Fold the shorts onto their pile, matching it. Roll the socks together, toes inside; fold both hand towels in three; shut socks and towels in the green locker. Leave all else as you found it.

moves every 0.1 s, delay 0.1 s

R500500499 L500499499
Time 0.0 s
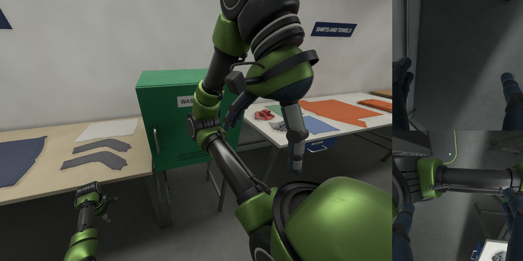C532 R530536303500600500450500587126t500425646i512574647m488574647e507557352 L368700352476588541543548424126t500575645i512426647m488426647e416637267 E471533

E509500
E532498
E565497
E599495
R501499498 E626494
E641493
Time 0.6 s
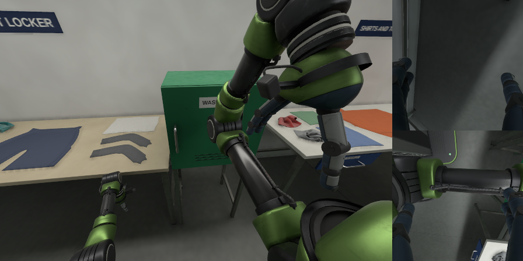C531 R549536292500600500475500597126t500425646i512574647m488574647e539557346 L405701383488588546522548415126t500575645i512426647m488426647e429638288 E486532

E641493
E627494
E599496
L500499499 E563497
hold
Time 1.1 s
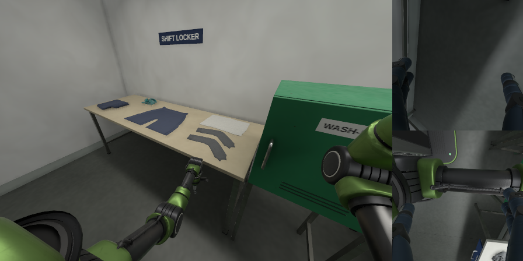C530 R578536249500600500540500592126t500425646i512574647m488574647e603557298 L519701409519588544465548419126t500575645i512426647m488426647e481638320 E524530

hold
hold
hold
hold
hold
L493499492499494497500
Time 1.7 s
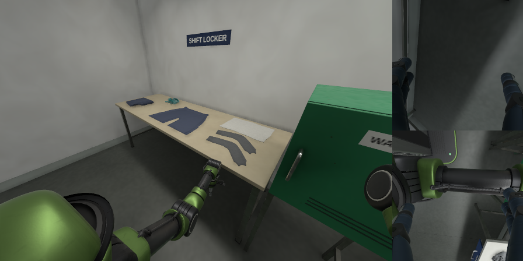C529 R579537244500600500546500589126t500425646i512574647m488574647e608558290 L533701407522588542459548422126t500575645i512426647m488426647e487638321 E528530

L487498484498488493500
L482498478497484490500
L481498475497482489500
L481498476497482490500
L480498476497482490500
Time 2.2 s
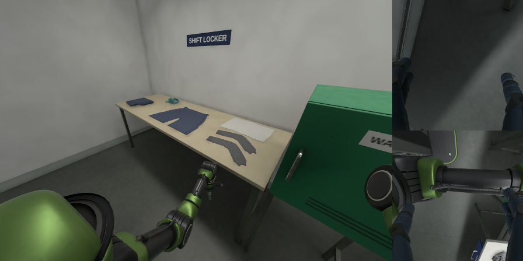C529 R579537244500600500546500589126t500425646i512574647m488574647e608558290 L527701399524587544482549414126t500575645i512426647m488426647e480648312 E528530

L481498476497482490500
L480498476496482489500
L482497477496482489500
L483495480496482490500
L486493484496482491500
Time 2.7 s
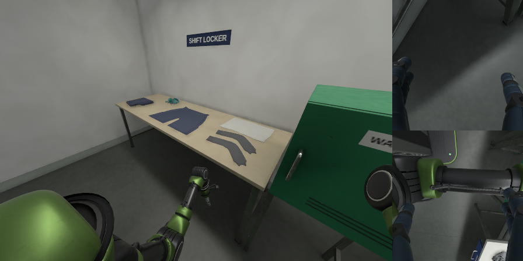C529 R579537244500600500546500589126t500425646i512574647m488574647e608558290 L519700390524585546512545411126t500575645i512426647m488426647e472655300 E528530

L488490487495482492500
L490487491494482492500
L492484494494482492500
L493483495494482493500
L493483496494482493500
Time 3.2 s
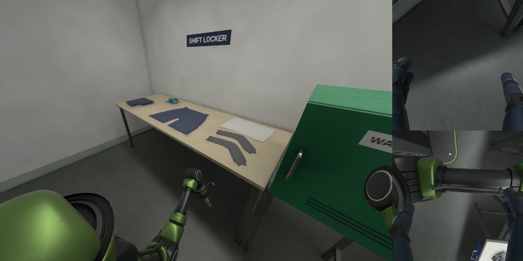C529 R579537244500600500546500589126t500425646i512574647m488574647e608558290 L515695387522586546540535415126t500575645i512426647m488426647e468657296 E528530

L493483495493482493500
L494483496493482492500
L494483496493482492500
L493483496494482493500
L493483495494482493500
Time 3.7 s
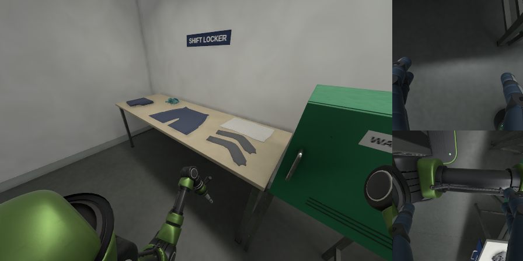C529 R579537244500600500546500589126t500425646i512574647m488574647e608558290 L512688385520588542564521426126t500575645i512426647m488426647e466658294 E528530

L493483495494482493500
L493483496494481493500
L493483496494481493500
L493483496494482493500
L493483495494482492500
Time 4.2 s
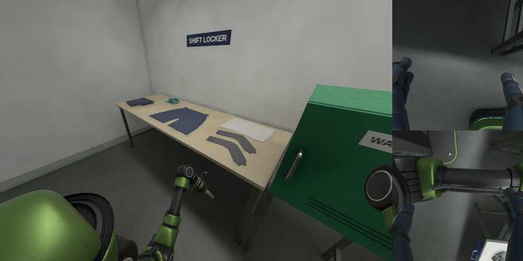C529 R579537244500600500546500589126t500425646i512574647m488574647e608558290 L509681383517590540583508445126t500575645i512426647m488426647e465659292 E528530

L493483495494482493500
L493483496493482493500
L493483496494482493500
L493483496494482492500
L493483495494482492500
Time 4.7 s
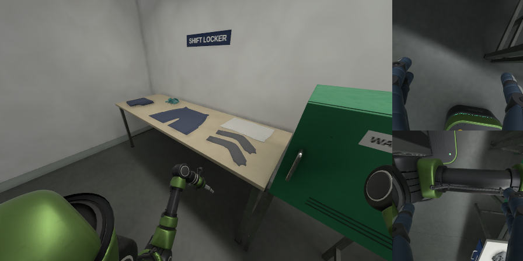C529 R579537244500600500546500589126t500425646i512574647m488574647e608558290 L507674381517592536595495468126t500575645i512426647m488426647e463660290 E528530

L493484496494483493500
L495488497496488495500
L498493498498493498500
hold
hold
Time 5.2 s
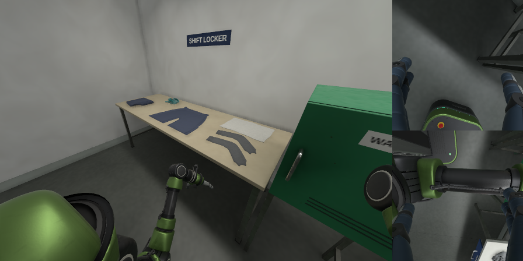C529 R579537244500600500546500589126t500425646i512574647m488574647e608558290 L505670380517593533598487485126t500575645i512426647m488426647e463660289 E528530

L500499499500500500500
hold
R499499499 L499498499
R500495499e500497501 L499495500e500495501
R500489499e500491500 L499489500e500489501
R500482499e500484500 L500482500e500482501
R499477499e500478500 L500476499e500477501
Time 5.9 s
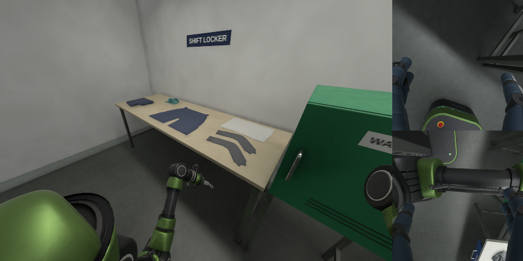C529 R579536244500600500546500589126t500425646i512574647m488574647e608557290 L505670380517593533598487485126t500575645i512426647m488426647e463659289 E528530

R499471499e499473500 L500470499e501474502
R499467499e499469500 L500467499e501472503
R499469499e500471500 L500468499e501472503
R500471498e500473500 L500471499e500472502
R500473498e500475500 L500473499e500473501
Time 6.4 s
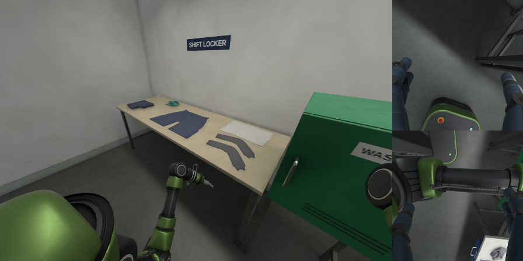C529 R579535244500600500546500589126t500425646i512574647m488574647e608555290 L505668380517593533598487485126t500575645i512426647m488426647e463659290 E528530

R500472499e500474500 L499473499e500473501
R499474499e499475501 L499473499e500473501
R499473499e499475501 L499472499e500473501
R499474499e500476501 L500473499e500473501
R500473499e500474500 L500473499e500473501
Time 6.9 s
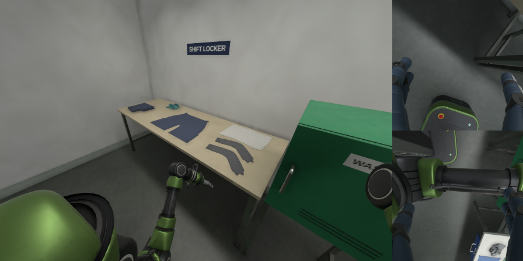C529 R579535244500600500546500589126t500425646i512574647m488574647e608555290 L505668380517593533598487485126t500575645i512426647m488426647e463659290 E528530

R500474499e500475500 L500474499e500473501
R500473498e500475500 L500473499e500473501
R499473498e500474500 L500472499e500473501
R499472498e500474500 L499472500e500473501
R499473499e500475501 L499473500e500473501
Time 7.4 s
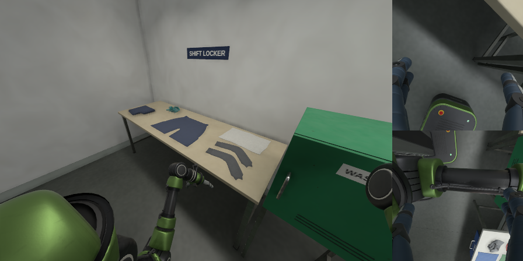C529 R579535244500600500546500589126t500425646i512574647m488574647e608555290 L505668380517593533598487485126t500575645i512426647m488426647e463659290 E528530

R499473499e500475501 L499473500e500473501
R500474499e500475501 L500473499e500473501
R500473499e500475500 L500473499e500473501
R500474498e500475500 L500473499e500473501
R499475498e500476501 L500474499e500473500
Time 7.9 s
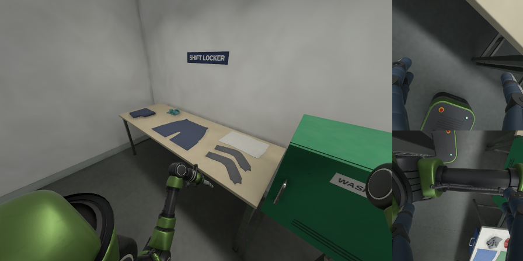C529 R579535244500600500546500589126t500425646i512574647m488574647e608555290 L505668380517593533598487485126t500575645i512426647m488426647e463659290 E528530

R499478498e500480501 L500478499e500473498
R499483499e500485501 L499483499e500478498
L499490499
hold
hold
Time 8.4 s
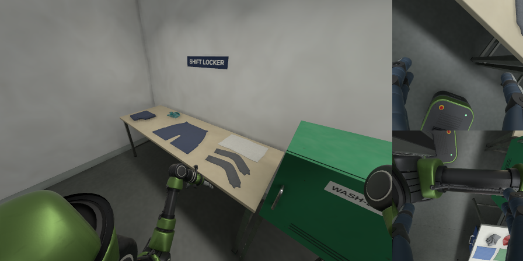C529 R579537244500600500546500589126t500425646i512574647m488574647e608558290 L505670380517593533598487485126t500575645i512426647m488426647e463660289 E528530

hold
L500498499 B500501500
B501504500
B503507499
B504511499
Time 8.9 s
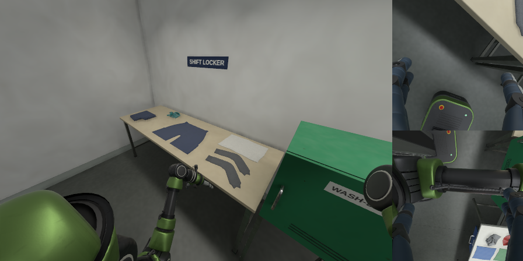C529 R579537244500600500546500589126t500425646i512574647m488574647e607558291 L505670381517593533598487485126t500575645i512426647m488426647e462660290 E528530

B506514498
B507518498
B508521498
B509525498
B510528497
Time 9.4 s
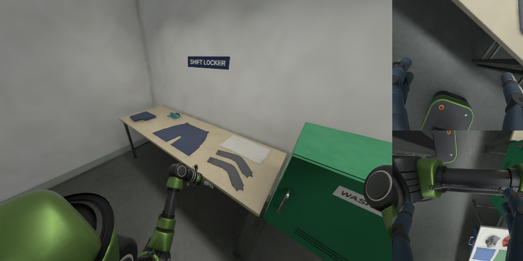C529 R579537244500600500546500589126t500425646i512574647m488574647e607558291 L505670380517593533598487485126t500575645i512426647m488426647e461660290 E528530

R498499499 B512531496
B513534496
B514538496
B515541496
B516544496
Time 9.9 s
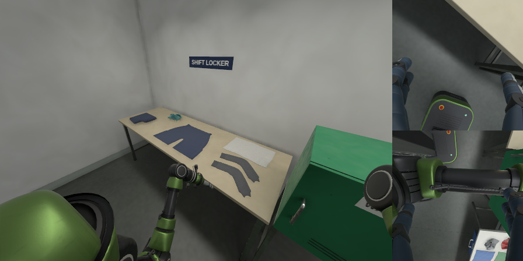C529 R579537244500600500546500589126t500425646i512574647m488574647e606558292 L505670381517593533598487485126t500575645i512426647m488426647e461660291 E528530

B518546495
B519549495
B520552494
B520555494
B521557494
